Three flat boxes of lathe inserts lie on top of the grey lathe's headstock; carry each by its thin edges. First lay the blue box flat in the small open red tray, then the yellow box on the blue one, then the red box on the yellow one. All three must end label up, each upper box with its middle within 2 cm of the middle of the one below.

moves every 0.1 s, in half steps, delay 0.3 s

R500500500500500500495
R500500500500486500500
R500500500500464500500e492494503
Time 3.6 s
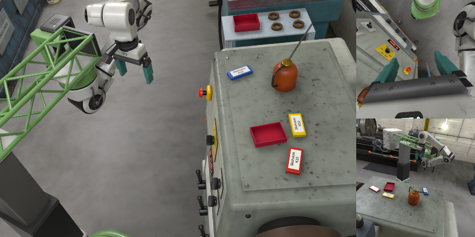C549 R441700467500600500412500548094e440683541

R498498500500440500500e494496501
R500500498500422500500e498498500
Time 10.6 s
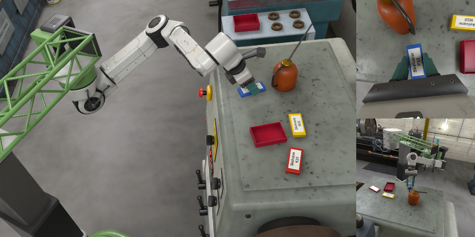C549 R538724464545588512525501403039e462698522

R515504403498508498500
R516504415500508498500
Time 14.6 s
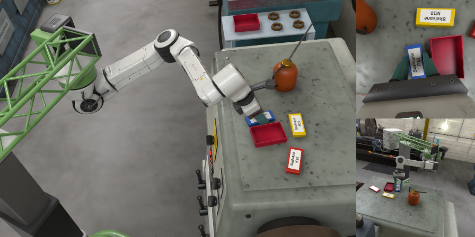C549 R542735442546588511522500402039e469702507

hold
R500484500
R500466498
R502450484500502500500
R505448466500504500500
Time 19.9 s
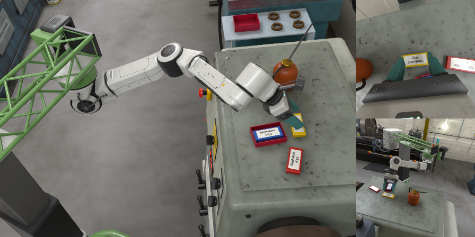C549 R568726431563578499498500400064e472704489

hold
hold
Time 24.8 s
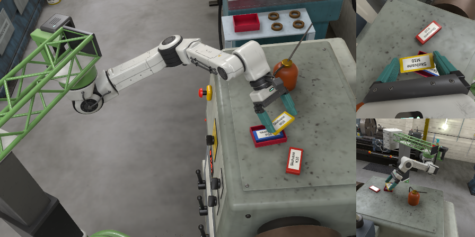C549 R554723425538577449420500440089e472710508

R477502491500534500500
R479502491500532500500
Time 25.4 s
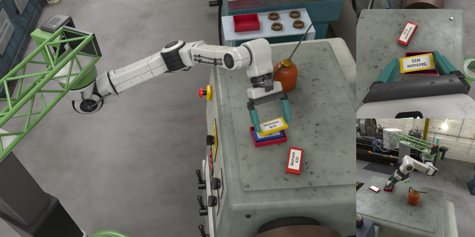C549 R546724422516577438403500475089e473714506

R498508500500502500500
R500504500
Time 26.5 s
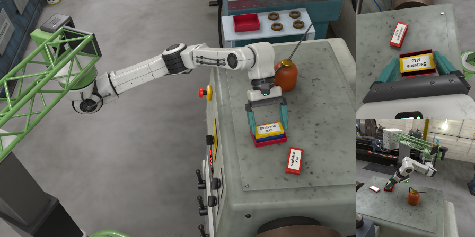C549 R544727422508577436401499487089e474716504

hold
R500500500500500500510
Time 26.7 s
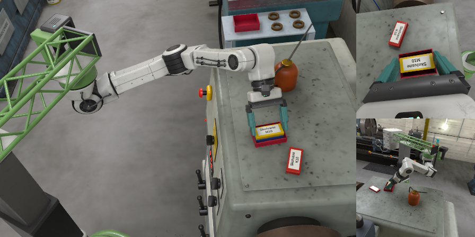C549 R544729422508577436401499487089e474716505

hold
hold
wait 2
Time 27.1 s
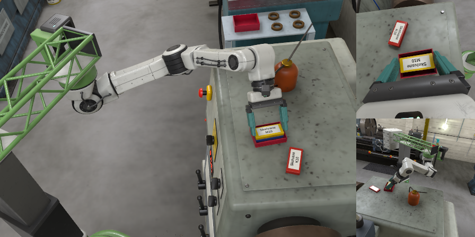C549 R544729422508577436401499487089e474717505

hold
hold
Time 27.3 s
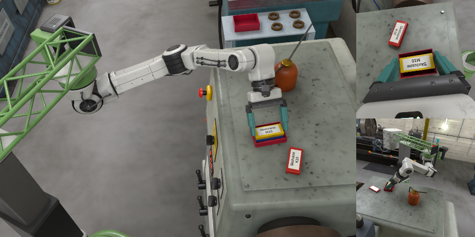C549 R544729422508577436401499487094e474717505

hold
R498490500
R498478498500498498500
R501468496500496498500
R505464493500490500500
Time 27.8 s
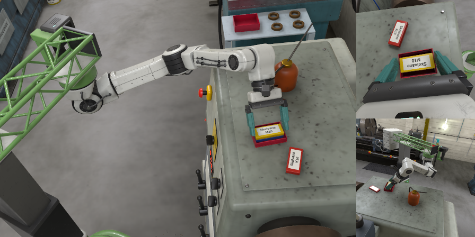C549 R544729422508577436401499487094e474717505

R510474485500482500500
R515488478500472500500
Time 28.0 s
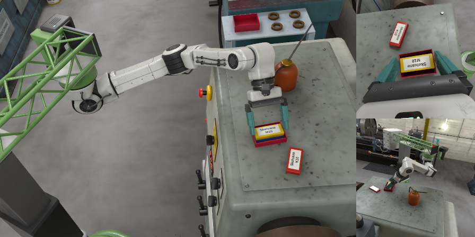C549 R544727422509577436401500486094e474716504

R520498472500466500500
R520504470500464500500
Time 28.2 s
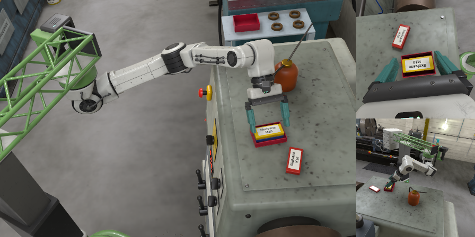C549 R544723421511577437401500483094e473713503

R520506468500462498500
R522506469498460498500
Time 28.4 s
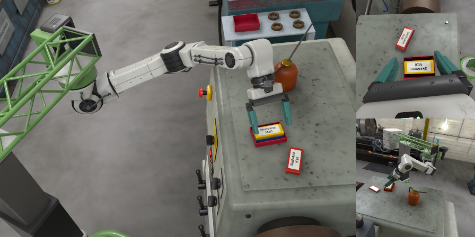C549 R546722419517577438403500474094e473712502

R522504471498460500500
R522506473500462500500
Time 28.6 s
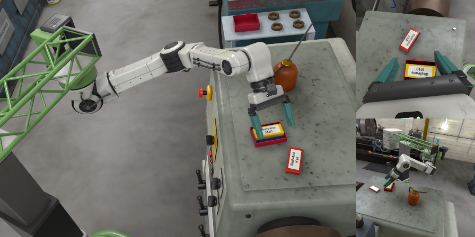C549 R548722416524577441408500461094e473711501

R520506470500462500500
R520506470500460500500
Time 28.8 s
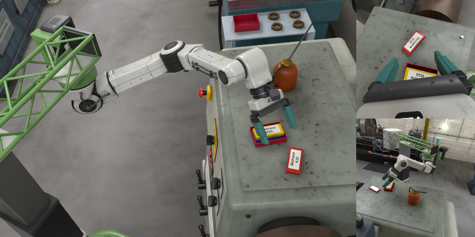C549 R550723412533577445414500448094e473710500

R520506470500460498500
R520504470500462498500
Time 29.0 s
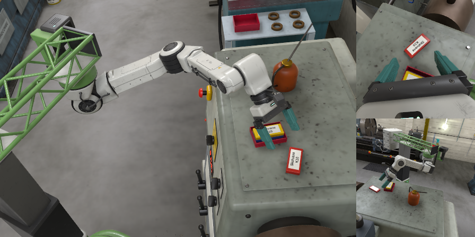C549 R553724410540577450422500437094e473708497

R520506472500462500500
R520506474500464500500
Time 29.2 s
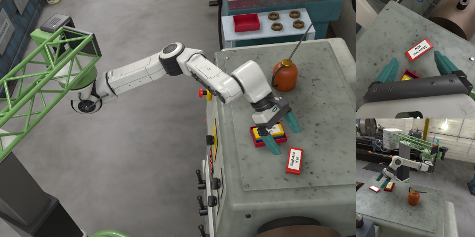C549 R555725406547577456432499426094e473707493

R515504476500468500500
R513504482500474498500
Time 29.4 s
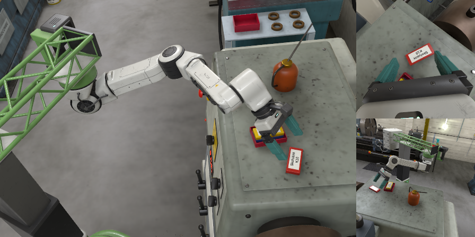C549 R557725403553576463443500418094e473706487

R508508487500482498500
R505514493500488500500
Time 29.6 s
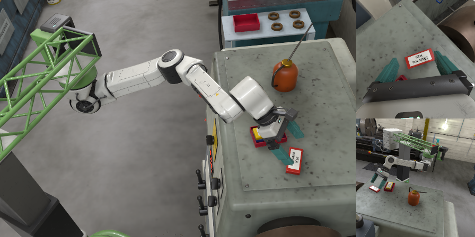C549 R559726400557577471455500411094e472705481

R503512496500494500500
hold
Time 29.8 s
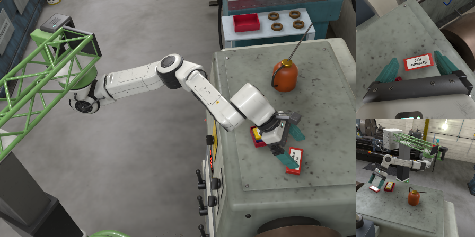C549 R561726398560576477464500407094e472705475

hold
hold
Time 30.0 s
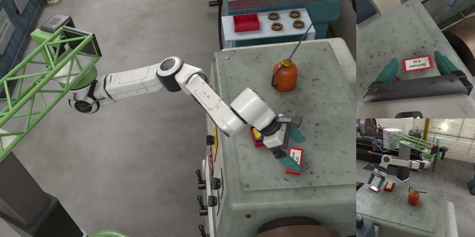C549 R561728398561576480468500405094e471706473

R500506500
R500512500
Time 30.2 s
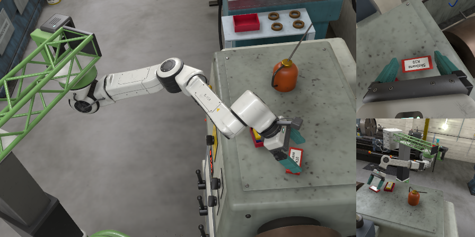C549 R561728397561576480469500405094e472706472

R500520502
R498522502
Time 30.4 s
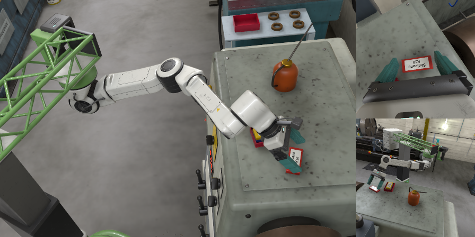C549 R561729397561576480469500405094e472706472

R498520500
R500516500
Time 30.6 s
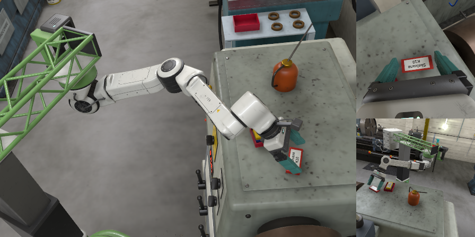C549 R561730397561576480469500405094e472707473

R500508500
hold
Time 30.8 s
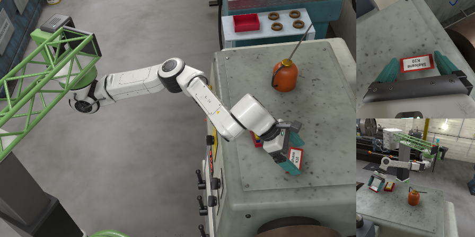C549 R561733397561576480469500405094e472708474

hold
R500498500500500502495
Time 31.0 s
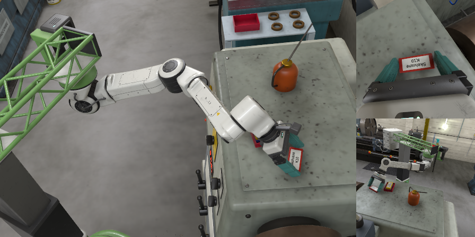C549 R561734397561576480469500405094e473709475

hold
R498500500500500500500
R498500500
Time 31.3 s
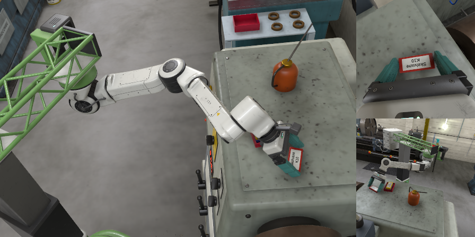C549 R561734397561576480469500405094e473709475

R500500500500500500495
hold
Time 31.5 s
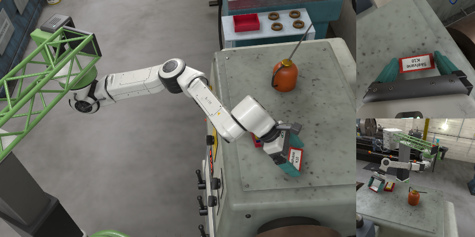C549 R561734397561577480469500405094e473709474

hold
hold
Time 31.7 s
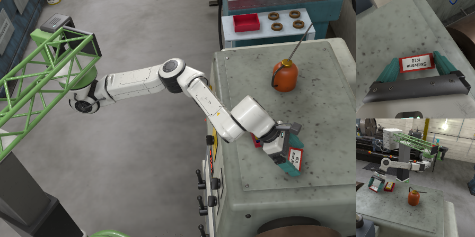C549 R561734397561577480469500405090e473709475

hold
hold
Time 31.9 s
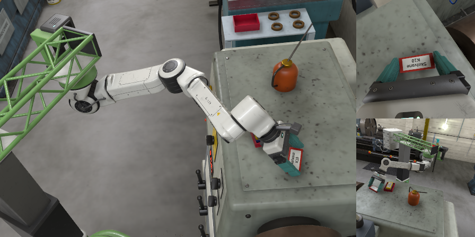C549 R561734397561577480469500405089e473709474

R500482500
R500464502500502500500
R493448505500510498500
R488450513500518498500
R485464522500528500500
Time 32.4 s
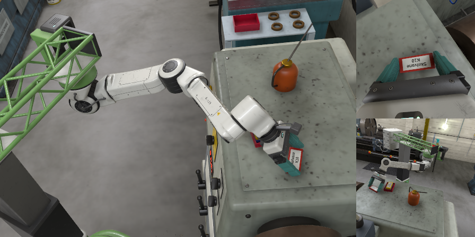C549 R561734398561577480469500405089e473708474

R482478526500534502500e504500557
R480488530500538500500e507510564
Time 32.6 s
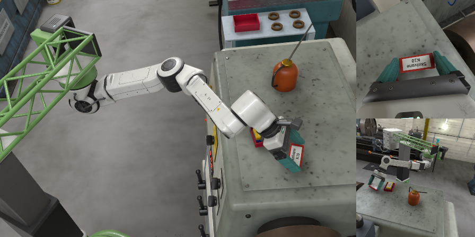C549 R561728398561577478466500406089e472706474

R480494530500538500500
R480496530500538500500
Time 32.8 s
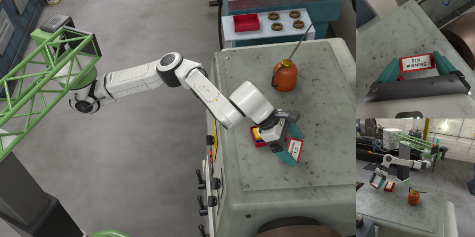C549 R559724400558576473457500409089e472704479

R478496527500538500500
R478494527500538500500
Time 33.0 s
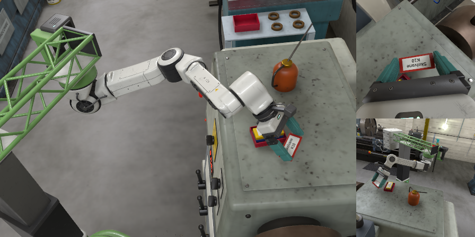C549 R557723403554577465446500416089e472705486

R478496527500538500500
R480498530500538502500
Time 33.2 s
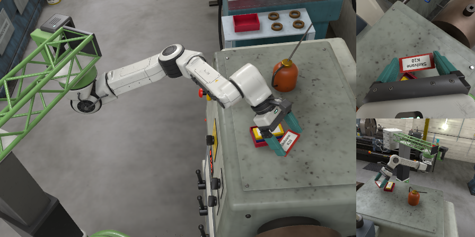C549 R555723406549577458434500424089e473706492

R480498532500538502500
R478498529500538500500
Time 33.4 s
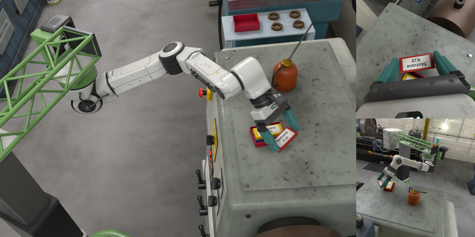C549 R553722409543576452425501434089e473707496

R478500529500538500500
R480500526500536500500
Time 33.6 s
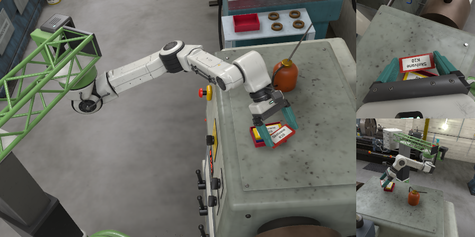C549 R551722412535577446416500445089e473709500

R483500524500532500500
R485502520502526500500
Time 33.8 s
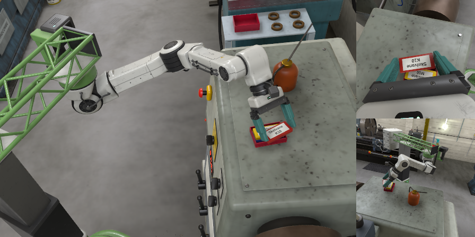C549 R549722415527576442409500458089e473710502

R488504516502520500500
R490508511500512500500
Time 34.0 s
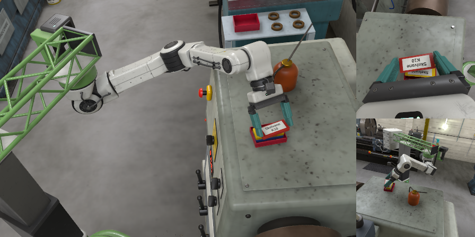C549 R547722418519576438405500470089e473711503

R495512507500506500500
R497510504500504500500
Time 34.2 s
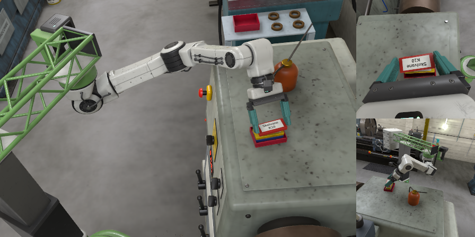C549 R545722421513577437402500480089e473712503

hold
R500500500
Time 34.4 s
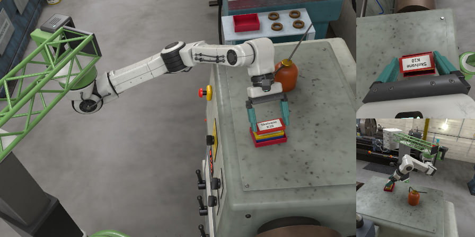C549 R544723422510577437401500485089e473713504

hold
hold
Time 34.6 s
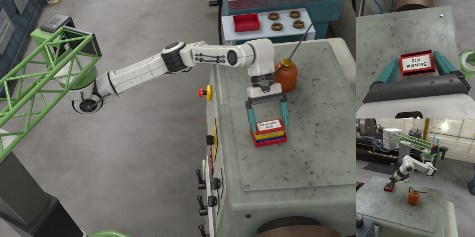C549 R544725422509577436401500486089e473714504

R500502498
R501504496500498500500
R501506496
R498506500
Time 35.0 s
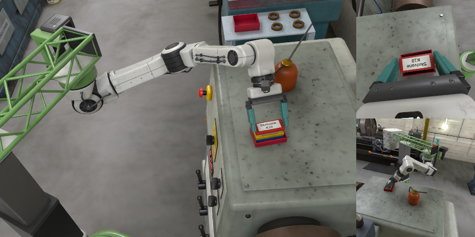C549 R544725422509577436401500487089e473714504

R498504500
hold
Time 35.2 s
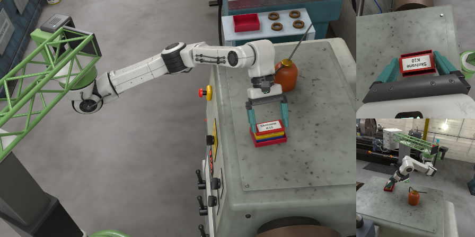C549 R544725422509577437401500486089e473714504

hold
R500502500500500500510
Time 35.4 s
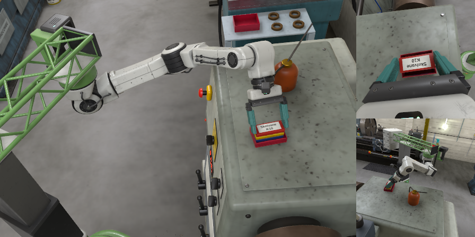C549 R544726422509577437401500486089e473715504

hold
hold
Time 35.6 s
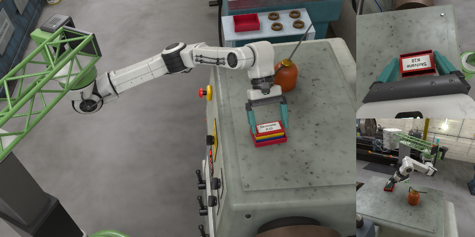C549 R544726422509577436401500486089e473715505

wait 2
R500500498
hold
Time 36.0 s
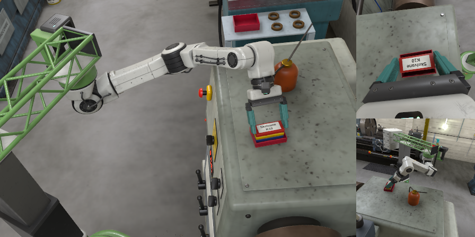C549 R544726422509577436401500486089e473715505

hold
hold
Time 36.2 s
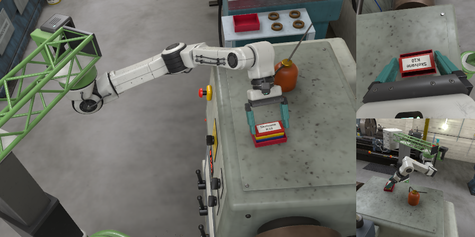C549 R544727422509577436401500486094e473715505

R500488500
R498476500
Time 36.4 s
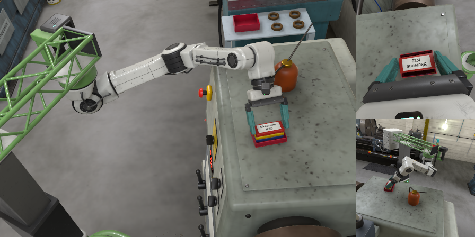C549 R544727422509577436401500486094e474715504

R496462501
R491454505
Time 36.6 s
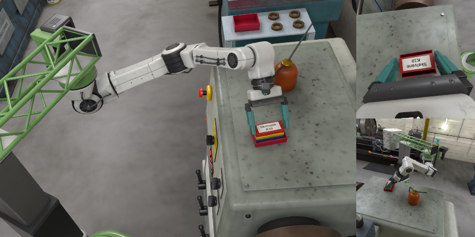C549 R544726422509577436401500486094e474715504

R477448509
R462448513
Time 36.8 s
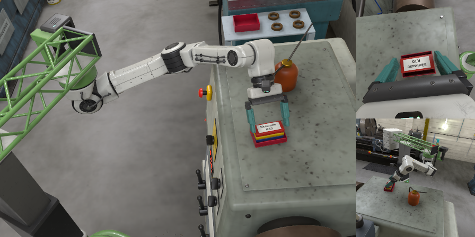C549 R544723421509577436401500486094e473713504

R457454518
R460462515
